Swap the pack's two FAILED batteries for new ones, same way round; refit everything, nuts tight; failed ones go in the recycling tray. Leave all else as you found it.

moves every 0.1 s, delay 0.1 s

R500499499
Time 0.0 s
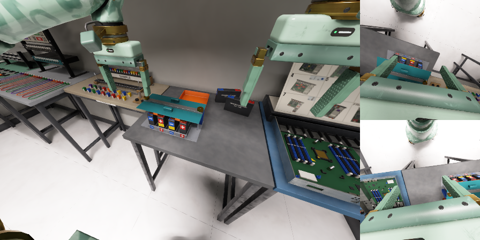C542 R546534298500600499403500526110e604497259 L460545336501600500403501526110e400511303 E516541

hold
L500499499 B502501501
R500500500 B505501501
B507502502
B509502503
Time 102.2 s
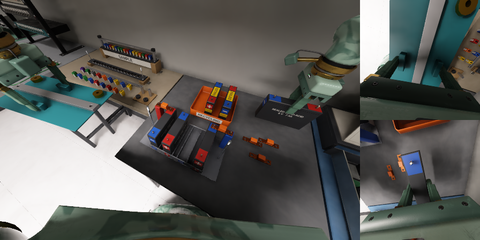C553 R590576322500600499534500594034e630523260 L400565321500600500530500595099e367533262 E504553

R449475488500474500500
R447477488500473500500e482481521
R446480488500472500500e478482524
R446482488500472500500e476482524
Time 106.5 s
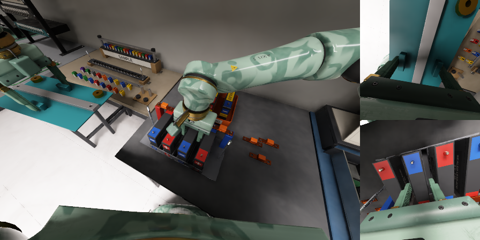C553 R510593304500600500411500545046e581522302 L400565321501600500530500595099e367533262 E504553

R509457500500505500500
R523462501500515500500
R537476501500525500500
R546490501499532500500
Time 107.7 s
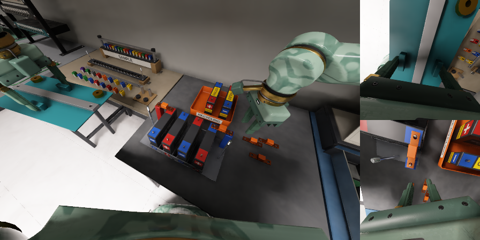C553 R560587308499600500512500599034e623524273 L400565321501600500530500595099e367533262 E504553

R539531502500527500500
R531536502500522500500
R522535501500515499500
R511526500501507499500
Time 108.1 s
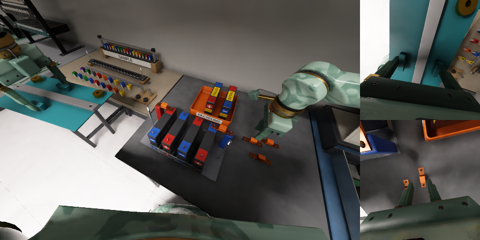C553 R573600309499600500542501591034e629531265 L400565321501600500530500595099e367533262 E504553

R503515499501502499500
R501506499
R500501500500500500500
R500499500
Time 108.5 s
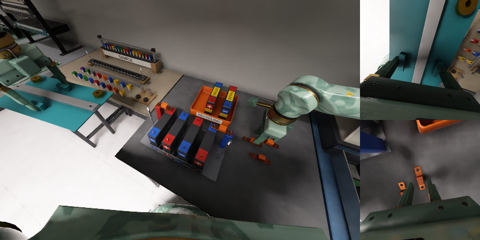C553 R575606309500600500545500589034e630534264 L400565321501600500530500595099e367533262 E504553

hold
R500503500
R501511500
R501517500
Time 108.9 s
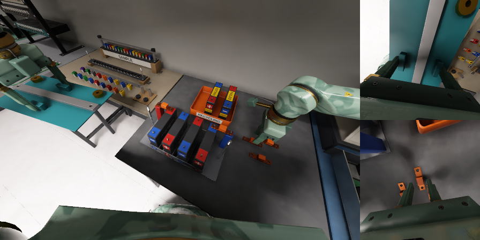C553 R575607309500600500545500589034e630535265 L400565321501600500530500595099e367533262 E504553

R501518499
R500513499
R500506499
hold
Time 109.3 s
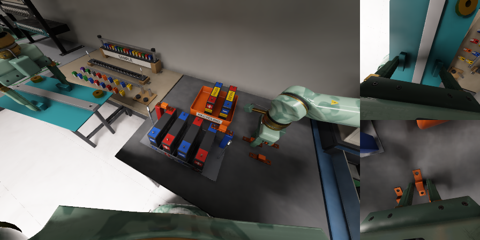C553 R575613309500600500545500589034e629538266 L400565321501600500530500595099e367533262 E504553

hold
R500499499500500500466
hold
hold
hold
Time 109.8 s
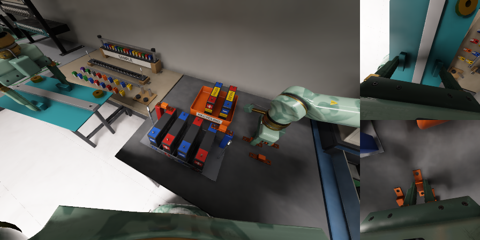C553 R575613309500600500545500589017e629538266 L400565321501600500530500595099e367533262 E504553

R500495499
R500487500
R496476500
R489463501
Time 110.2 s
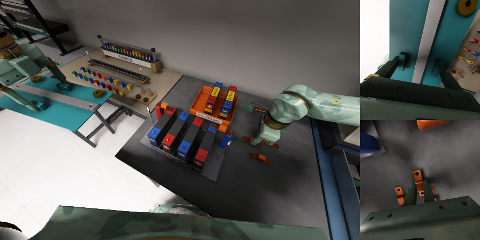C553 R575611309500600500545500589017e629537265 L400565321501600500530500595099e367533262 E504553

R480457503
R471457505
R464463506e481480526
R460468507e476480529
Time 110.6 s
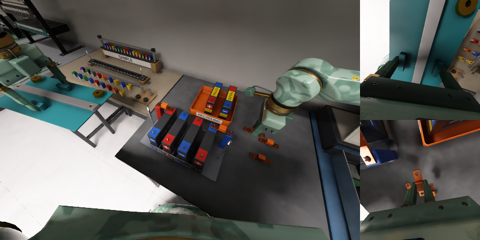C553 R567594311500600500545500589017e626530270 L400565321500600500530500595099e367533262 E504553

R456473508e470483532
R453478508e465485533
R452482508e463488531
R451484509
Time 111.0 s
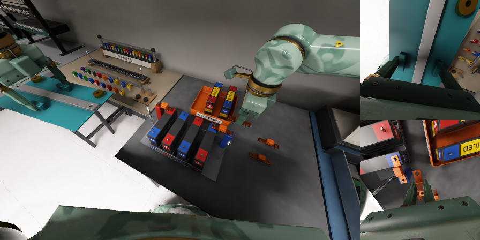C553 R548583314501600500545500589017e613522284 L400565321500600500530500595099e367533262 E504553

R450486509
R449489509
R450496509
R453505509
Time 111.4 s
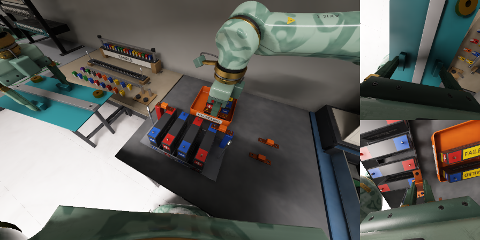C553 R526577318501600500545500589017e595518295 L400565321500600500530500595099e367533262 E504553

R463512507
R480517504
R494514501
R500507500
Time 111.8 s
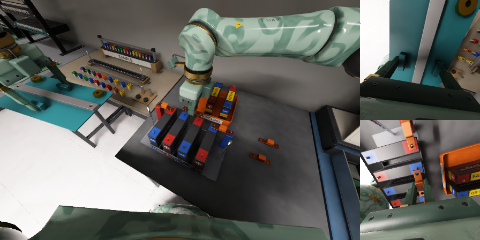C553 R511581321501600500545500589017e580521301 L400565321501600500530500595099e367533262 E504553

hold
hold
R500504499500499500500
R500508500
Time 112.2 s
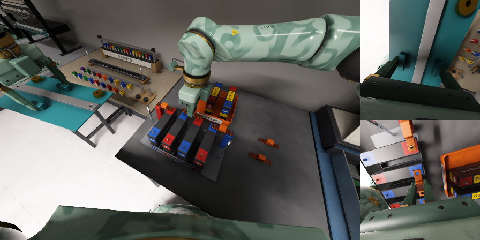C553 R510583321500600500545500589017e580522302 L400565321501600500530500595099e367533262 E504553

R500510500
R500510500
R501509499
R501507499
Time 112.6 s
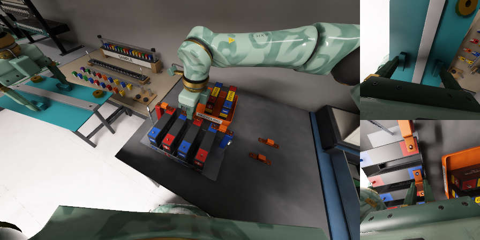C553 R510587321500600500544500590017e580524302 L400565321501600500530500595099e367533262 E504553

R501504499
hold
hold
R500500499500500500515
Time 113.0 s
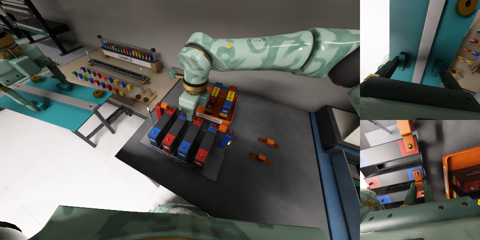C553 R510589321500600500544500590017e580525302 L400565321501600500530500595099e367533262 E504553

hold
hold
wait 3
R501495500
R502488499
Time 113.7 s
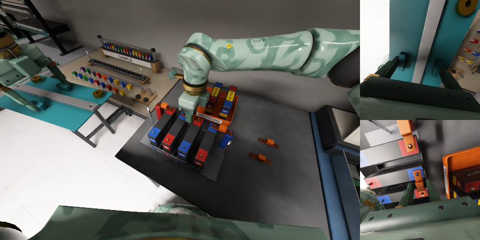C553 R510589321500600500544500590032e580526302 L400565321501600500530500595099e367533262 E504553

R510479497
R523472495
R536475493
R546486491
